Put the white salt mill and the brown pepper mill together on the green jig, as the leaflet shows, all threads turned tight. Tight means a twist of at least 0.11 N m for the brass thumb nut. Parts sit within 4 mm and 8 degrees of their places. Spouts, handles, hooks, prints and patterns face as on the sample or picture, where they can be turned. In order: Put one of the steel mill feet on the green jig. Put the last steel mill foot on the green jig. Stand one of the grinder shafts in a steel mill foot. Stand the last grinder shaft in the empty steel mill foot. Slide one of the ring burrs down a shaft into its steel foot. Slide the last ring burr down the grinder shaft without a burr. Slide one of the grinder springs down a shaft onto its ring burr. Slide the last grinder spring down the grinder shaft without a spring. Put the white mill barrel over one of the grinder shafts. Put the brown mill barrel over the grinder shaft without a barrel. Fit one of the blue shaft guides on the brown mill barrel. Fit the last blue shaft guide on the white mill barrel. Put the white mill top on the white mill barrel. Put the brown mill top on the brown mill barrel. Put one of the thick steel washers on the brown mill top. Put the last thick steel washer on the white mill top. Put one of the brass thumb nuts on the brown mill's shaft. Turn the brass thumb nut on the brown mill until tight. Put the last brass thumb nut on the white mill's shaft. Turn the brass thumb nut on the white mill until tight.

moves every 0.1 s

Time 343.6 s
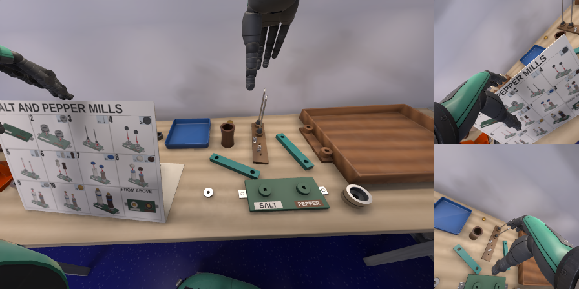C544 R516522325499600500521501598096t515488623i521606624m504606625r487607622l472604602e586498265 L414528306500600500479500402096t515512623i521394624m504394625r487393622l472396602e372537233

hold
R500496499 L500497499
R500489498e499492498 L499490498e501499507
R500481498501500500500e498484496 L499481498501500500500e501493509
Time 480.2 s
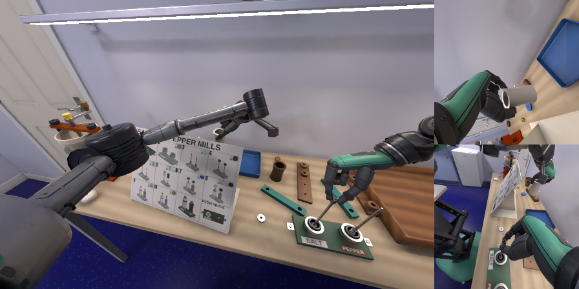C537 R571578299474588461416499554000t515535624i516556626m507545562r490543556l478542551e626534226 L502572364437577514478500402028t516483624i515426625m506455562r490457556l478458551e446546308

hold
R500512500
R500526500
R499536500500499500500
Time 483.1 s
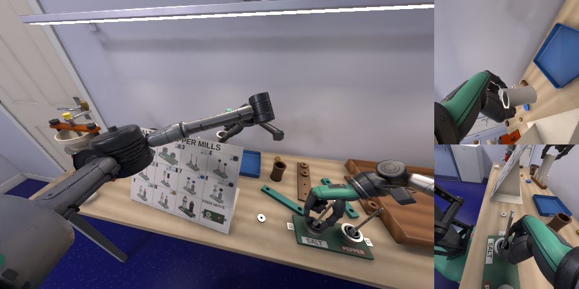C537 R571608299474588461416500554014t515526624i515566626m507543573r490539563l479539558e625540231 L507574360437577514478500402028t515483624i515426625m506455562r490457556l478458551e450547308

R501499501m499500501r500500502l500500501 L538520472500502500500
R505492508t500501500r500501502 L538525469500508500500
R510484515 L535529467500513500500
R512476519500501500500 L530532466500515500500e507514495
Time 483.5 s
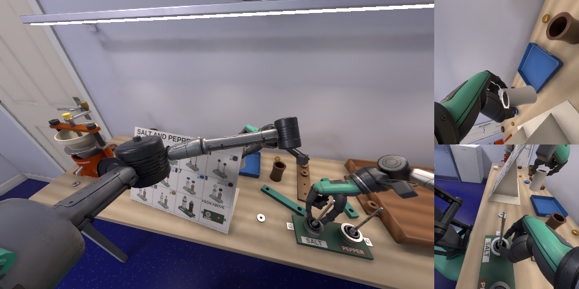C537 R573606301474588461416499554011t515528624i515565626m506543574r490540566l479539559e624540232 L521583349439577519471501404028t515483624i515426625m506455562r490457556l478458551e459553305

R512470519500502499500t500497500i500503500 L525534465500515500500
R509462512501504499500t500492500i500508500 L522536463499514500500
R505455504502505499500t500486500i500513500 L519534463499512500500
R503452500502506498500t500483500i500516500e504484487 L515527468500509500500
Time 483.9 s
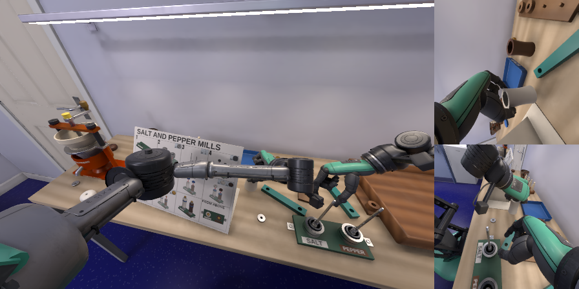C537 R577589307473589463419499558022t515521625i515573626m506543574r490540566l479539559e624536231 L533599333444576532450500414028t515483624i515426625m506455562r490457556l478458551e462560302

R502451499501506498500t500486500i500514500 L510518475500505499500
R502451500501506499500 L505509487
R502454500501506499500
R501463501501505499500 L500500500
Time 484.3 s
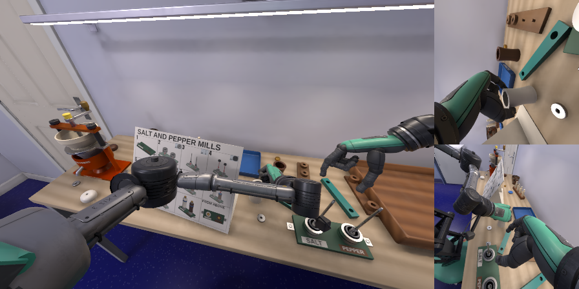C537 R578569307472591468424500566043t515508625i515586626m506543574r490540566l479539559e625531227 L536604326446577535446500416028t515483624i515426625m506455562r490457556l478458551e463563301

R501474500500504499500 L500500500
R501486500500502500500
hold
hold
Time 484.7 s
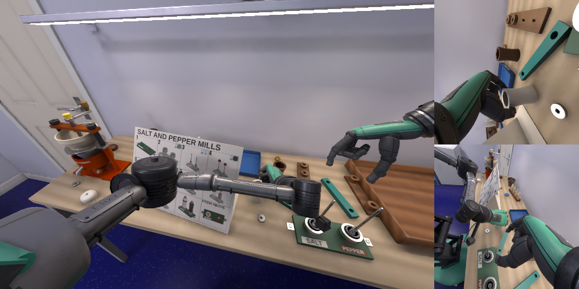C537 R579562307472591469427500568043t515507625i515587626m506543574r490540566l479539559e626530226 L536605326446577535446500416028t515483624i515426625m506455562r490457556l478458551e463564301

Lt502483497i501515498
hold
hold
hold
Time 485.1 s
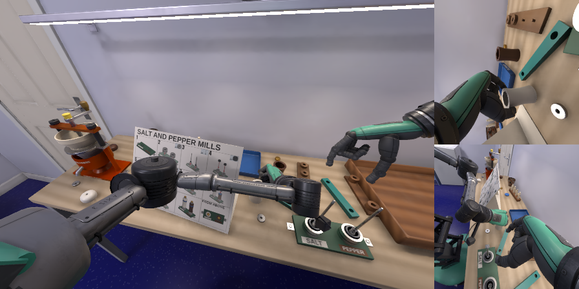C537 R579562307472591469427500568043t515507625i515587626m506543574r490540566l479539559e625530226 L536605326446577535446500416028t515482624i514425626m506455562r490457556l478458551e463563301

L500501500
L500503500
L500505500
L500505500
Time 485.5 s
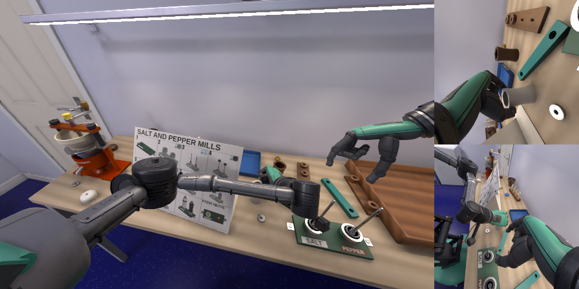C537 R579562307472591469427500568043t515507625i515587626m506543574r490540566l479539559e625530226 L536606326446577535446500416028t515482624i514425626m506455562r490457556l478458551e463564300

L500504500
L500499500
L499499500
hold
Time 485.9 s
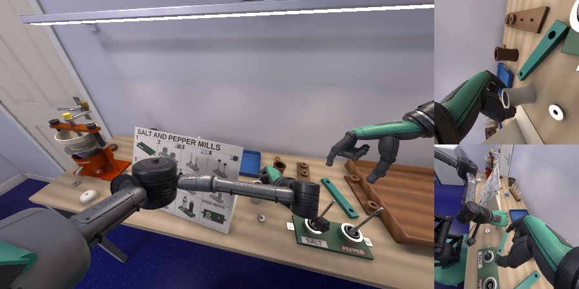C537 R579562307472591469427500568043t515507625i515587626m506543574r490540566l479539559e625530226 L536606326446577535446500416027t515482624i514425626m506455562r490457556l478458551e463564300

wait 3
Lt501486498i502514498
Lt500494499i501506499
Lt500501500i500499500
Lt500501500
Lt500502500i500499500
Lt500502500i500498500
Lt500504500i500495500m500500501
Lt500509500i500490499m500501505r500501502l500501501
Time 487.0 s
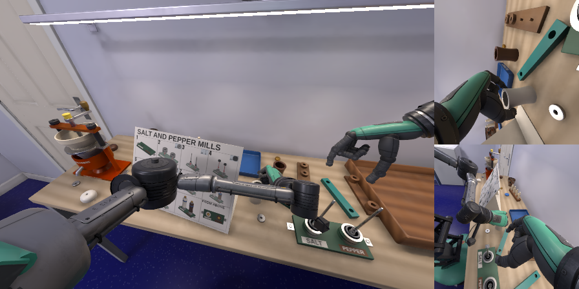C537 R579562307472591469427500568043t515507625i515587626m506543574r490540566l479539559e625530226 L536606326446577535446500416033t515486624i514421626m506455563r490457556l478458551e463564300

Lt500507500m500501506r500502506l501502505
Li501495500m500500506r500502504l500502504
Lm500500506r500502506l501501506
Lm500501505r500501505
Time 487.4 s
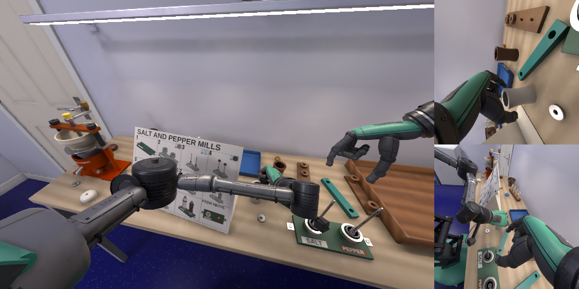C537 R579562307472591469427500568043t515507625i515587626m506543574r490540566l479539559e625530226 L536606326446577535446500416044t515493624i515413625m506456570r490459561l478461555e463564300

R499500500 L500499500m500501504l501500504
R494505502500504500500 L500488501r500500502l500500502
R488511505500510500500 L499474504499501500500r500500501
R482516508500515500500 L497466517496504497500r500500501
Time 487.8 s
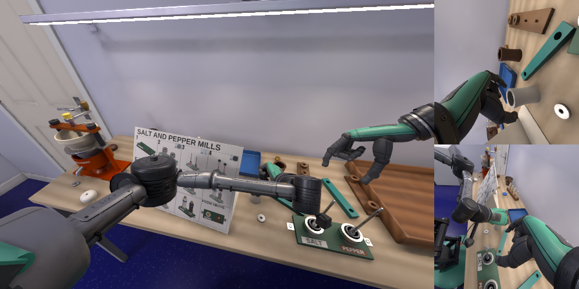C537 R576565309469591471431500573043t515507625i515587626m506543574r490540566l479539559e626530225 L536601327446577535445500416044t515493624i515413626m506457574r490460565l479461559e463562301

R477520510501518500500 L494464533492507493500
R474522512501519500500 L490465543489509490500
R474523512500519500500 L487466546488510489500t500499500i500501500
R474522512500520500500 L479469543488510489500t500496500i500503500e464486507
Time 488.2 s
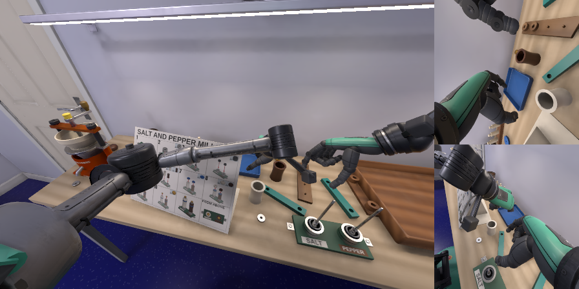C537 R567572313464591479450500587043t515507625i515587626m506543574r490540566l479539559e626532224 L534588341458586529437496423044t515493624i515413626m506457574r490460566l478461559e451557305

R475522511501520500500 L469472537488510489500t500499500i500501500
R475522511501520500500 L458477530489510489500i500501500
R474522510501520500500e497497513 L450484525489510490500
R473522511501520500500 L447494523488510490500
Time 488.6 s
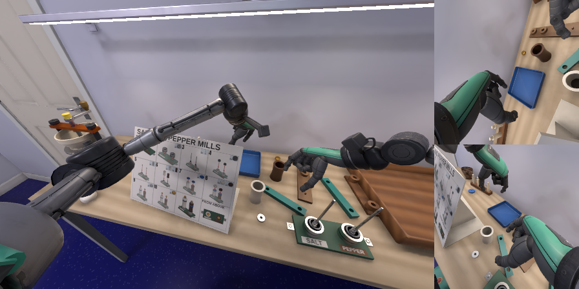C537 R555583319458591491481501598043t515507625i515587626m506543574r490540566l479539559e625532228 L517577356477596517424493436041t515492624i515415626m506457574r490460566l478461559e432554305

R474521511501520500500 L447502522488510489500
R474522511500520500500 L447508521488510489500
R475522511500519500500 L447511520487510490500
R479518510501517500500 L447513518487511490500
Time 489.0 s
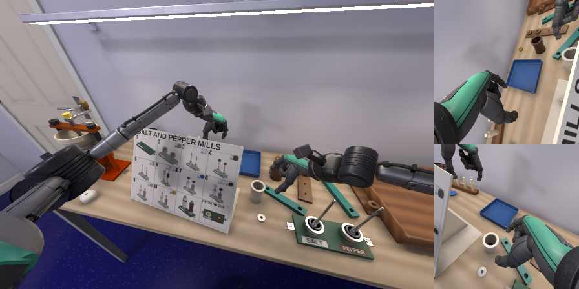C537 R544593324458591503509501600043t515507625i515587626m506543574r490540566l479539559e622533239 L495580365494600500414495449041t515492624i515415626m506457574r490460566l478461559e417556300

R484513508501514500500 L448514515488510490500
R490507505501508500500 L455513510490508492500
L466510506493507494500
L481505502496504497500
